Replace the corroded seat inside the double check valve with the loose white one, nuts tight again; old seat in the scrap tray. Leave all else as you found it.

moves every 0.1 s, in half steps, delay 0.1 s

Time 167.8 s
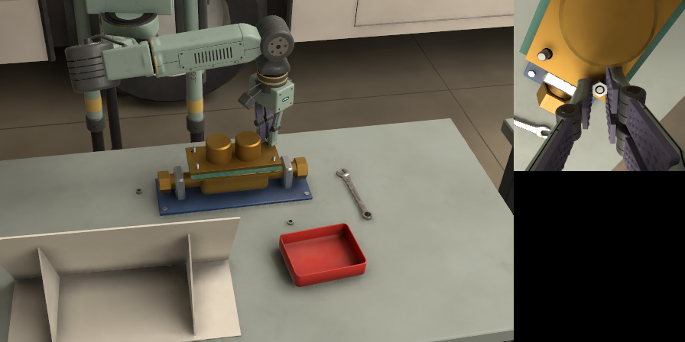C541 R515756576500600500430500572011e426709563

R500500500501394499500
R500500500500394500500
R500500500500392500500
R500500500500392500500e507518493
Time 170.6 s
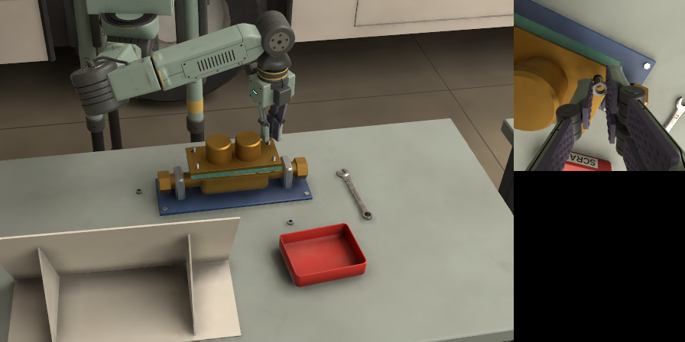C541 R515753576500600500581500558011e429716560

hold
hold
R500494511500504500500
R500490528500512500500
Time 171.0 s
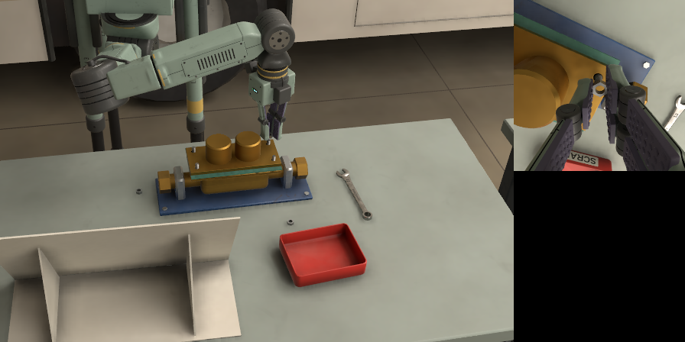C541 R515752576500600501582500557011e429716560

R501502554500534500500
R501522574500558500500e503464514
R501550582500576500500e507476510
R501570576500586500500e516504498
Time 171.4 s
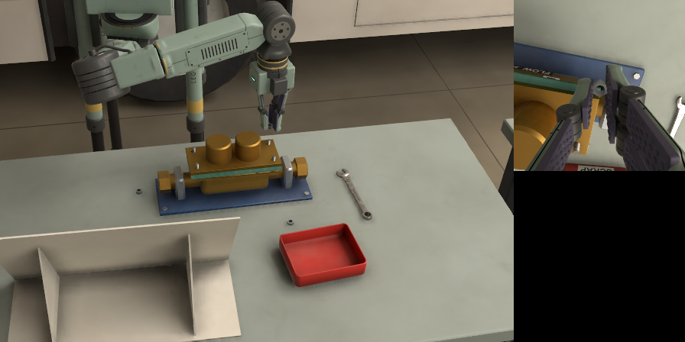C541 R515756590500600499597500524011e430710562

R502588558501588499500e517528488
R502596541501584499500e517544483
R500592525501564499500e514540486
R500576511501538499500
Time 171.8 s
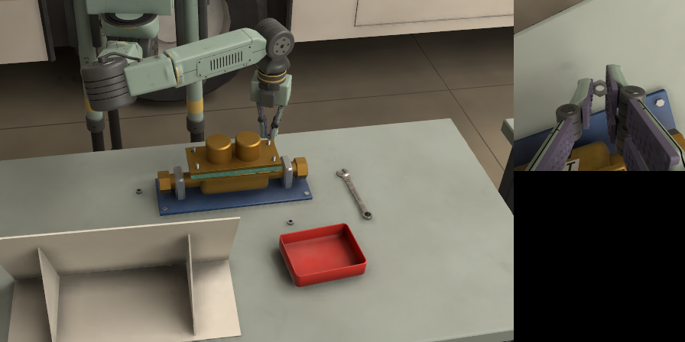C541 R515775599500600500595500469011e434717560

R500548503
R500528500500504500500
R500512500
R500506500500500500511
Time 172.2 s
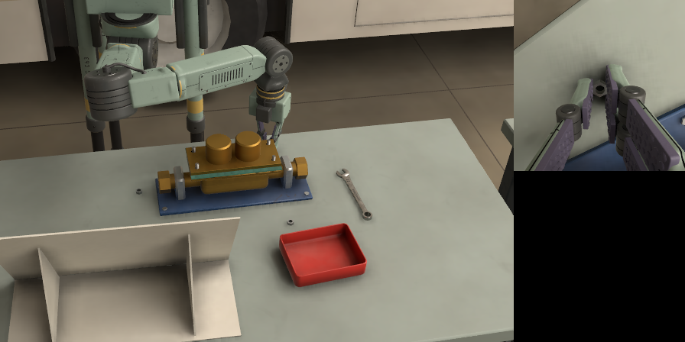C541 R515782600500600500593500463011e434720559

hold
hold
hold
hold
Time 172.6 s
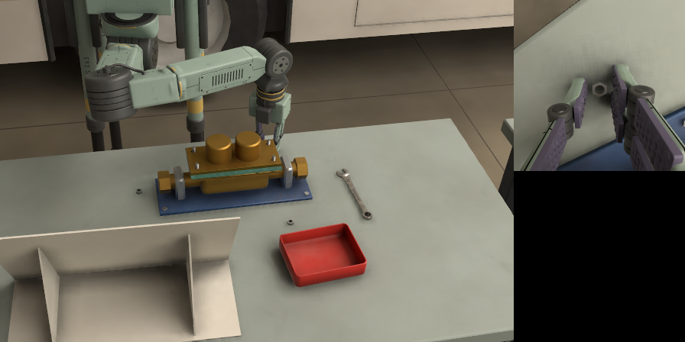C541 R515783600500600500593500463022e434720559

hold
R500484500
R500464500500502500504
R499436496500510500500
R496418493500520500511
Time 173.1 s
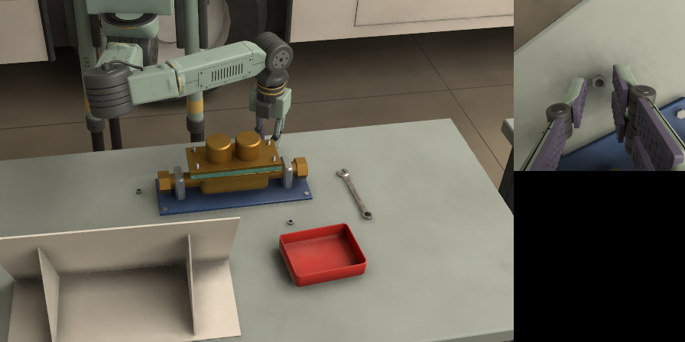C541 R515776599500600500592500460026e433717560

R491404483500534500500e483470512
R485402475500546500513e482482507
R480410461501552501500e472476512
R474416449501554501514e459462519
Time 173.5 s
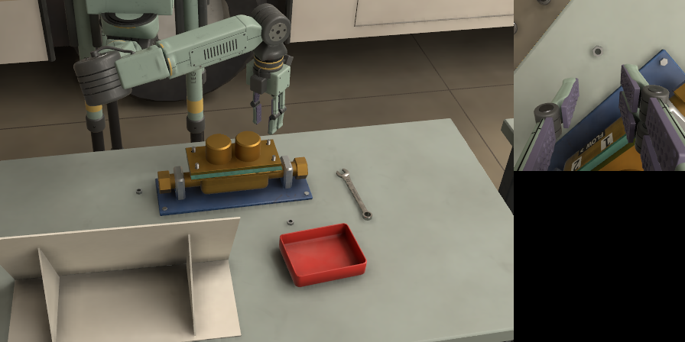C541 R512756594501600500576500435042e429711562

R467424440501554501500e451462522
R462432430499554501512e447468521
R458452423499552501500e448478519
R455464414499552501500e447484518
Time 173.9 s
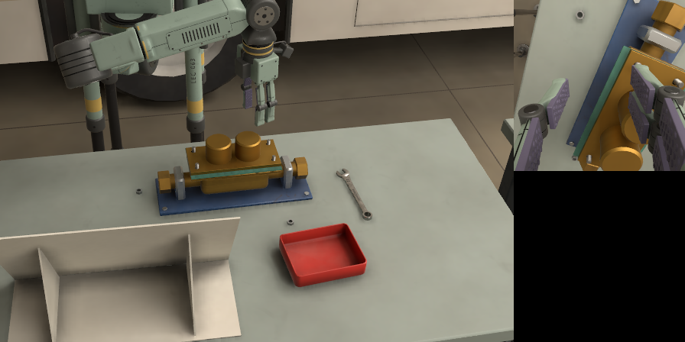C541 R505742581500600500547500411058e418704567

R455484414500546500500e449492515
R458500423500540500500e456500511
R471518447499524501500
R484524471499510501500
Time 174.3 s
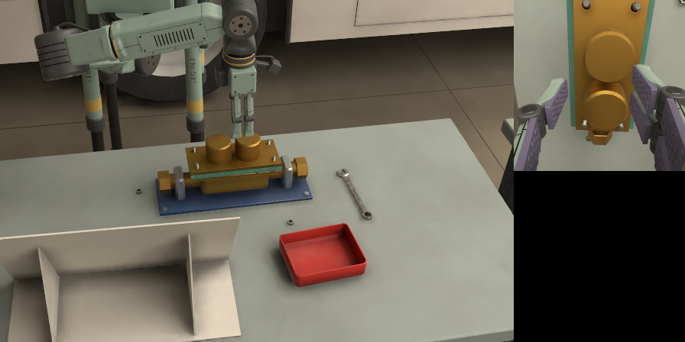C541 R496741565500600500520500402058e409704569

R494518486
R497508494500502500500
hold
R500502500
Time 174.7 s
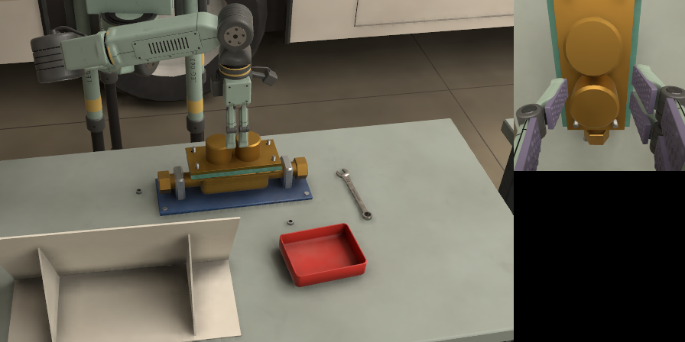C541 R495744563500600501519501402058e408705568

hold
hold
R501512501500498500500
R501526501
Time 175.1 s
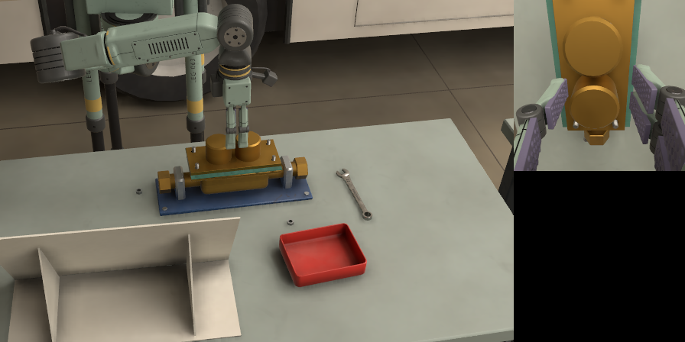C541 R496745563500600500519500402058e408706568

R500538500500498500500
R499542501
R499540501
R500532500
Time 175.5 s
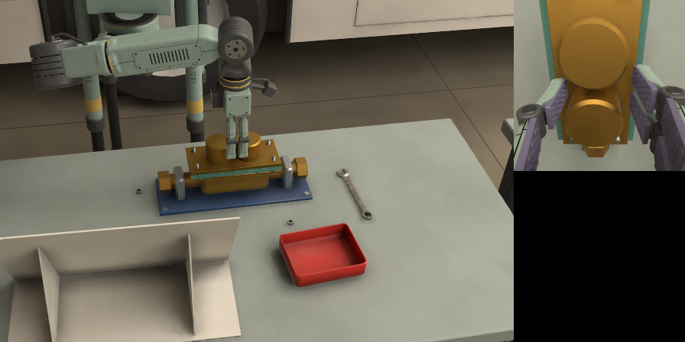C541 R496753564500600500520500402058e407709567

R500518500
hold
hold
R500500500500500500460
R500500500500500500460
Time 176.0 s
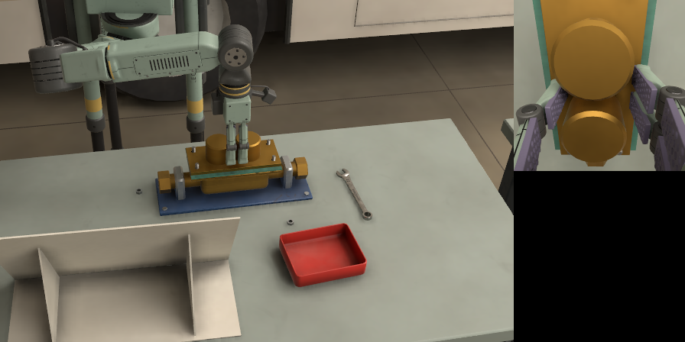C541 R496755564500600500520500402057e407710566

R500500500500500500460
R500498500500500500460
R500500500500500500460
R500500500500500500490
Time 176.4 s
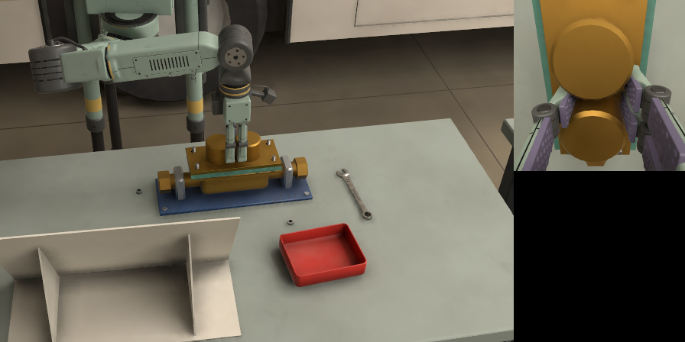C541 R495755564500600500520500402040e407710566

R500500500500500500490
R500500500500500500490
hold
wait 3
R500486500
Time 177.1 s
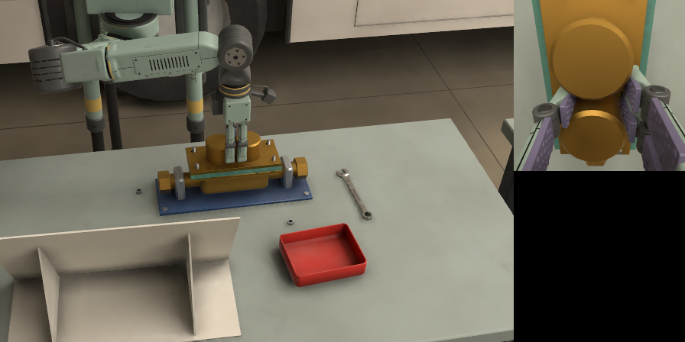C541 R495755564500600500520500402039e407710566

R500470500
R501450501
R500440503
R494436500
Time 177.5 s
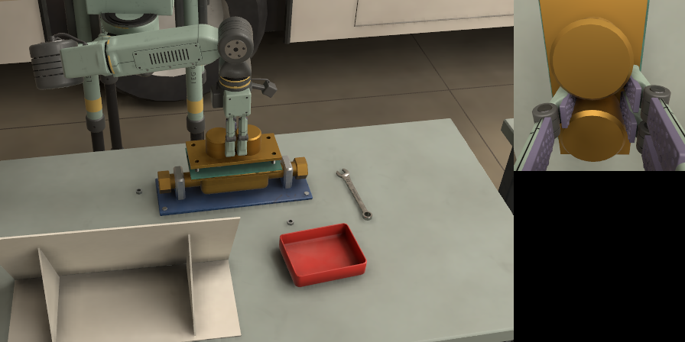C541 R496748564500600500520500402039e408707568

R484444496
R457458492
R431470488
R408480483
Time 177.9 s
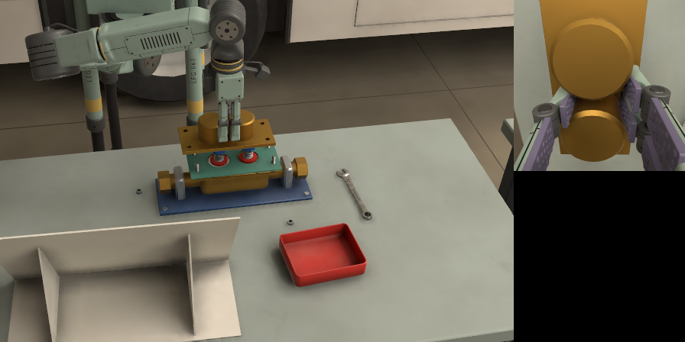C541 R488740562500600500520500402039e402705571

R394488480500500500500
R391498480
R388504481
R391508480e415514556
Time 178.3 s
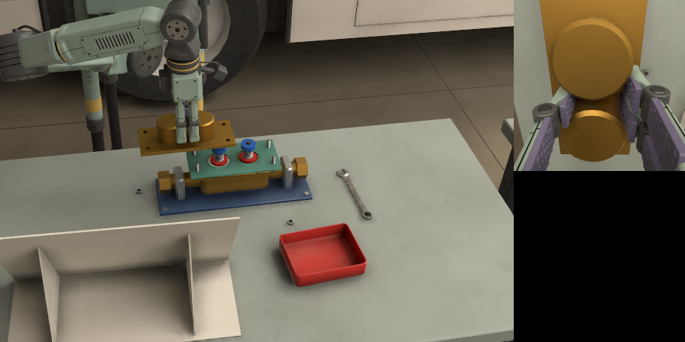C541 R465740558501600500520500402039e383712578

R392514479e419510563
R394520480e423506571
R394526480e430508572
R396532480e438504576
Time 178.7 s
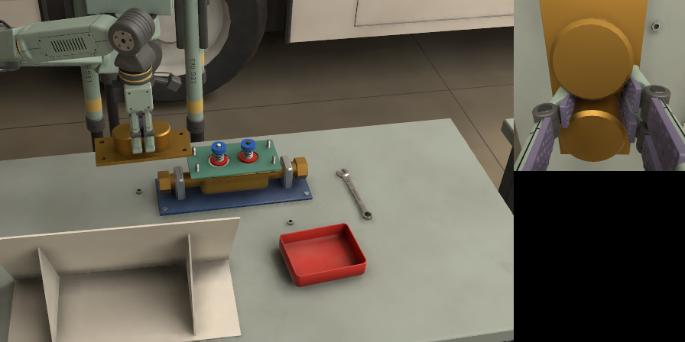C541 R443745554501600500520500402039e367714592

R401538482e445506574
R406546484e450526560
R411556486e457524559
R422570486e464520554
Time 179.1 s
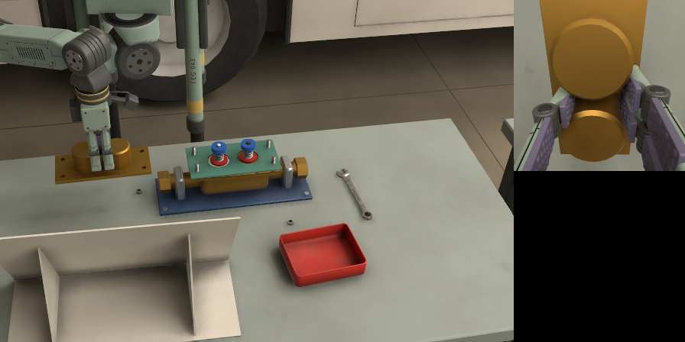C541 R423756550501600500520500402039e356719606

R433578488e471524544
R455582492e475536529
R474576495
R490556499
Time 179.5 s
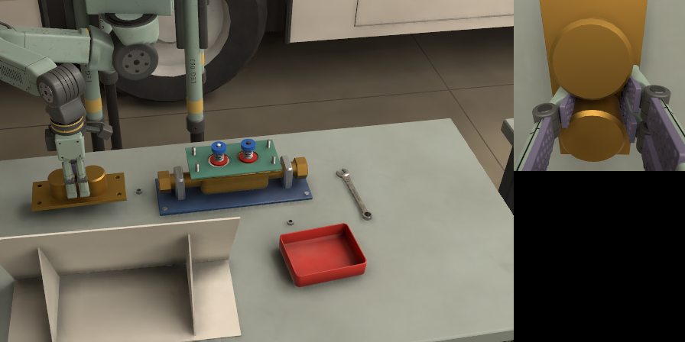C541 R412774548500600500520500402039e350726613

R497530500
R501510501
R501504501500500500518
hold
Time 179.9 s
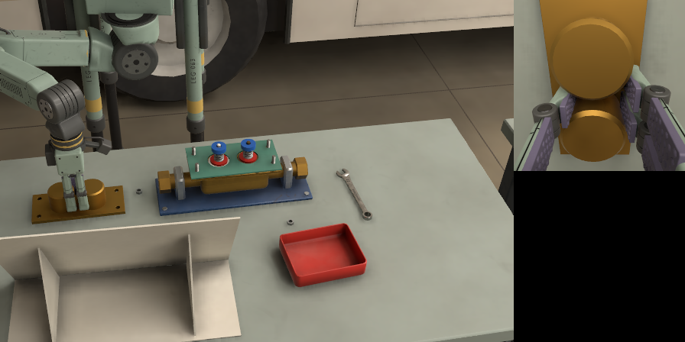C541 R412778548500600500520500402040e350728613

hold
hold
R500502500
hold
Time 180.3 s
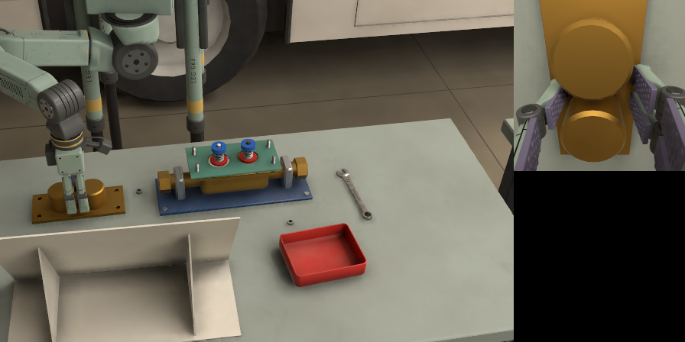C541 R412779548500600500520500402058e350728613

hold
hold
R500484500
R500466500
R501450501
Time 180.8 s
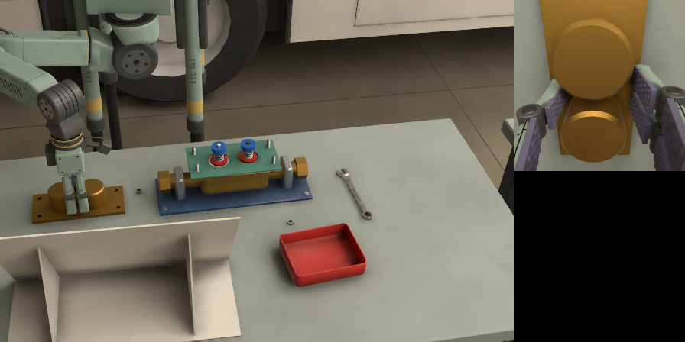C541 R412777548500600500520500402058e350727613

R504442501
R521440504
R545442508500500500497
R572446514
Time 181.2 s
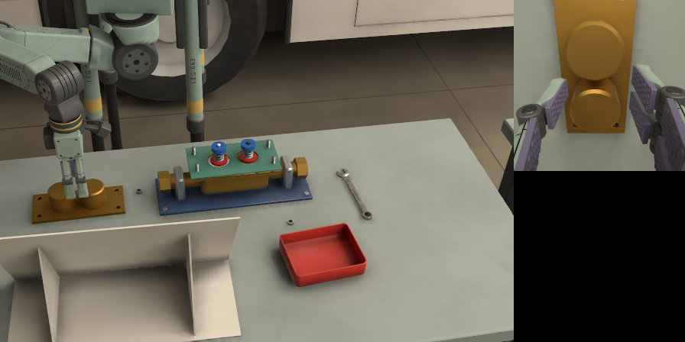C541 R415765549500600500520500402058e353720611

R594450518500500500495
R606458522
R608466521
R612470522
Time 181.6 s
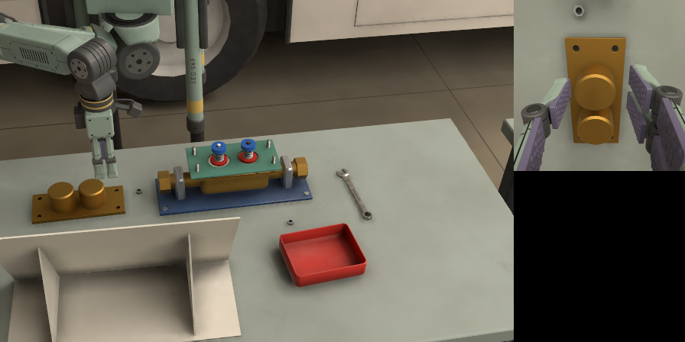C541 R434755552500600499520500402052e362711601

R612474522501500499495e564482428
R614476524e570488425
R611480521501500499496e574490430
R614482524e584486434
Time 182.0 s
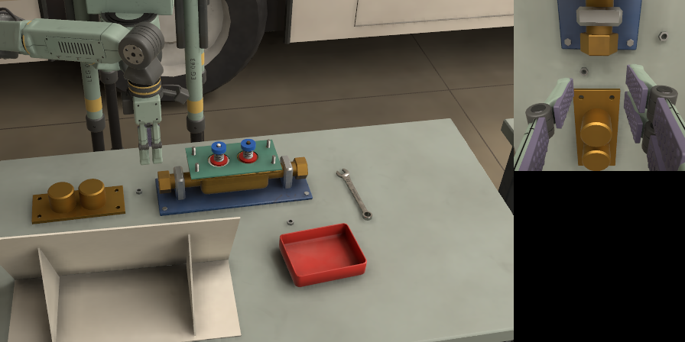C541 R457750557500600500520500402046e377706586

R615484522e592502428
R613486521e594498438
R615488522e601502442
R611492524e602506449
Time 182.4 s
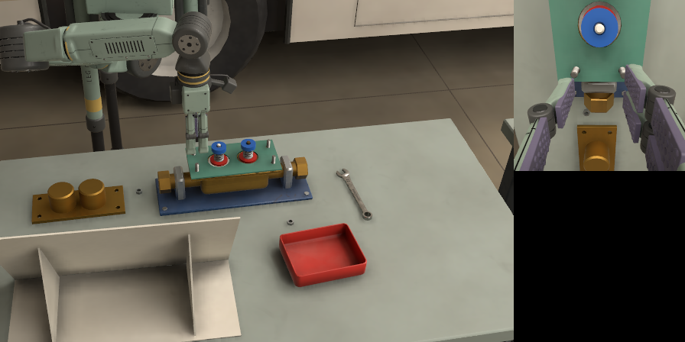C541 R481747562500600501520501402045e397705573

R605498521e598502462
R582504516e576494479
R555506512499500499500e549494489
R528504505
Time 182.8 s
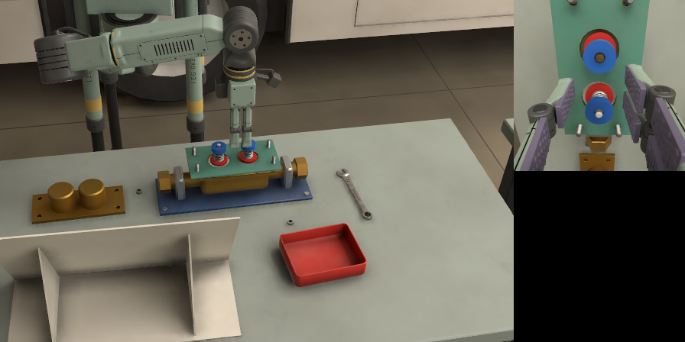C541 R501746566499600501520501402045e414705567

R513502501
hold
hold
hold
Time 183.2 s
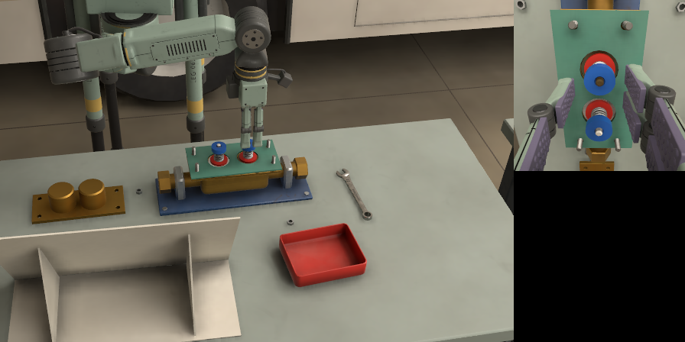C541 R503747566500600500520500402045e415705567

R500512500
R500524500
R500528500
R500524500
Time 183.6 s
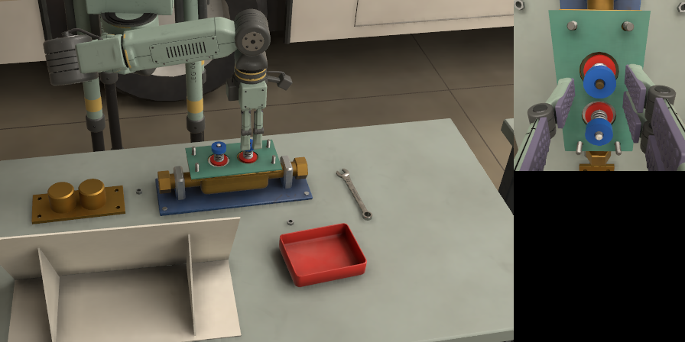C541 R503750566500600500520500402045e414706566

hold
R500504500
hold
R500500500500500500478
hold
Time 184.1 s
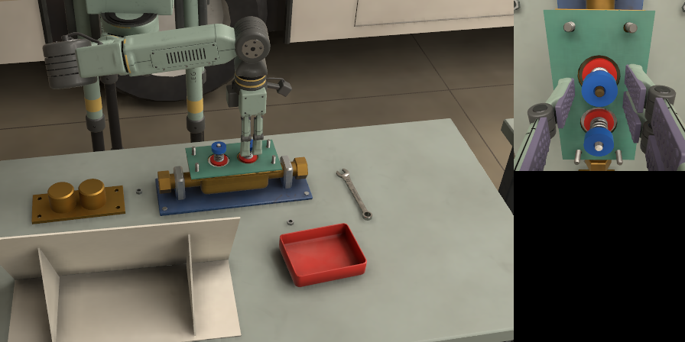C541 R503752566500600500520500402045e414707566

hold
hold
hold
hold
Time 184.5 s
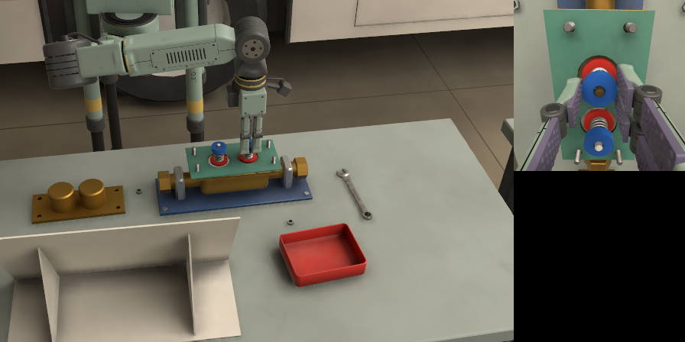C541 R503752566500600500520500402030e414707566

hold
hold
R500500500500500500492
hold
hold
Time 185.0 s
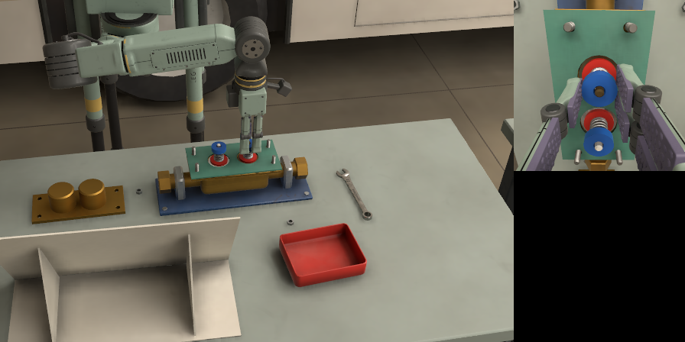C541 R503752566500600500520500402030e414707566

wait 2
R500486500
R500470503
R497466509
R493474518
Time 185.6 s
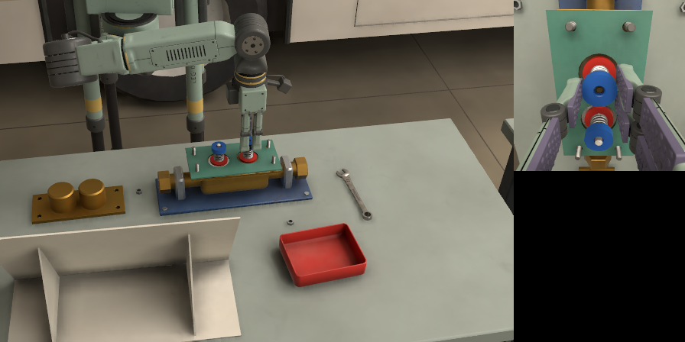C541 R503748567500600500520500402030e415705567

R484486540e493512496
R477498561e487524490
R473522574e480520495
R471546575e477512500
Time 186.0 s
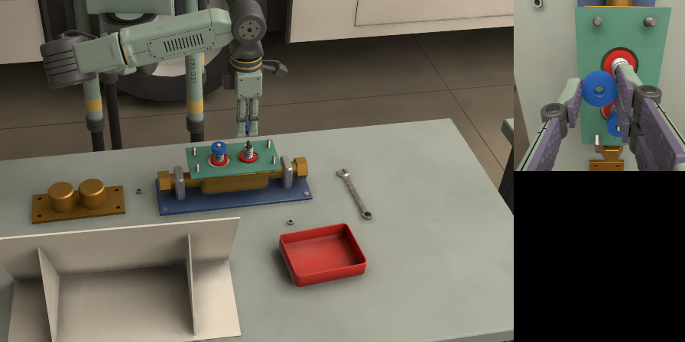C541 R500746576500600499520499402030e412707566

R474570570e477518498
R478584557e483528492
R484594540
R489598528
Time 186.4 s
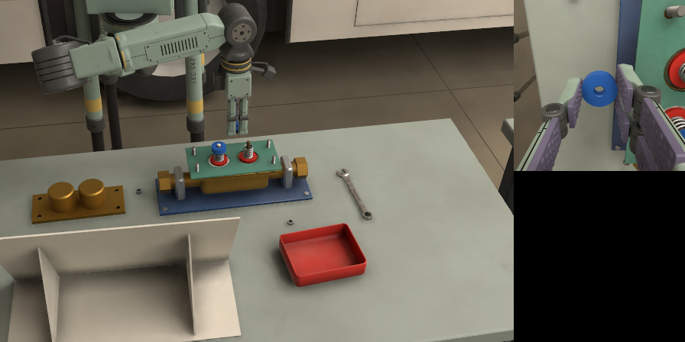C541 R495761589500600500520500402030e408712565

R495592517
R499580510
R499558504
R499534501
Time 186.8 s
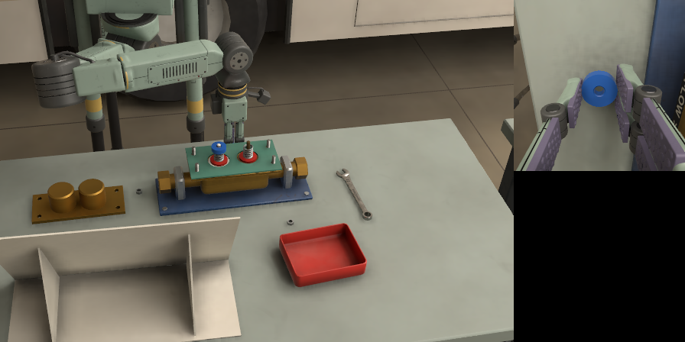C541 R494779593500600500520500402030e408718563

R499516499
R500506500500500500514
hold
hold
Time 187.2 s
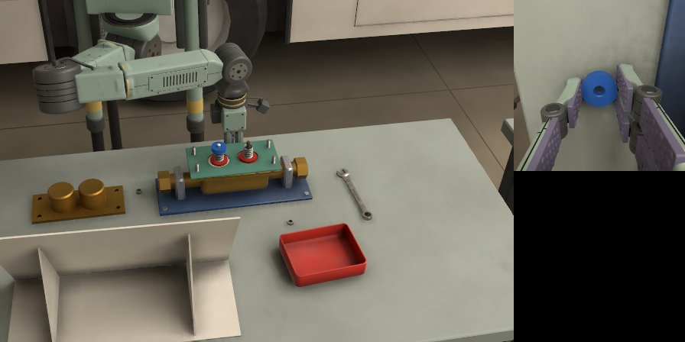C541 R494782593500600500520500402032e408719562

hold
hold
hold
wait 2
R500480500
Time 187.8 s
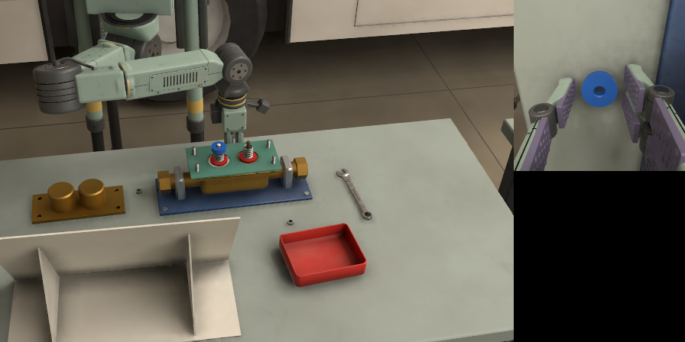C541 R494782593500600500520500402044e408719562

R501454499500500500497
R503424494
R503406489500500500494
R508396477
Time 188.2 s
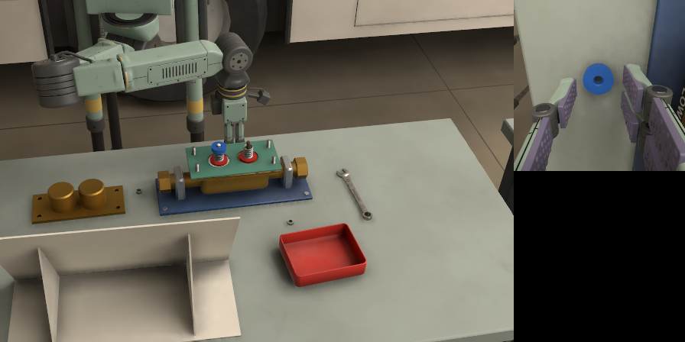C541 R494771592500600500520500402040e408714565

R514396466500500500497
R520404450
R524418435
R530442420
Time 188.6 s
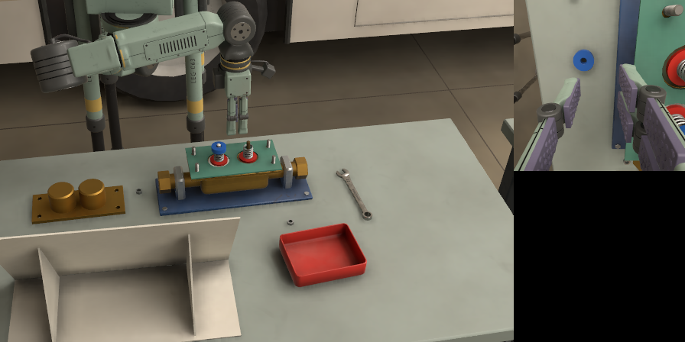C541 R497751584500600500520500402035e410707567

R533468415
R526496430
R518512450
R508514474
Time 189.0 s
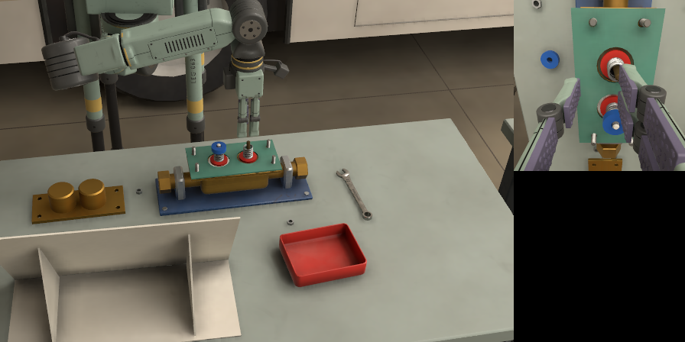C541 R502745569500600501520501402035e415708565

R505508489
hold
hold
hold
